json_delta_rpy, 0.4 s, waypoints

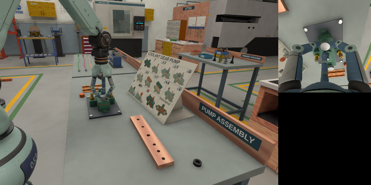R 347 203 100, 0 0 -100, -75 67 0, 33, tips 0 -25 147, 21 12 146, -22 12 146. Base. Camera 263 -536 409, 32 87 -38, 94 -33 2

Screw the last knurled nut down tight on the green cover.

{"arm": {"position": {"x": 0.0, "y": 0.3, "z": -2.1}, "rotation": {"roll": 0.3, "pitch": 0.0, "yaw": 50.9}, "grip": 0.24, "thumb": {"thumb_x": 0.0, "thumb_y": -0.1, "thumb_z": 0.0}, "index": {"index_x": 0.4, "index_y": -0.2, "index_z": 0.4}, "middle": {"middle_x": 0.0, "middle_y": 0.2, "middle_z": 0.7}}, "base": {"forward": 0.1, "left": 0.1, "turn_left": 0.0}}
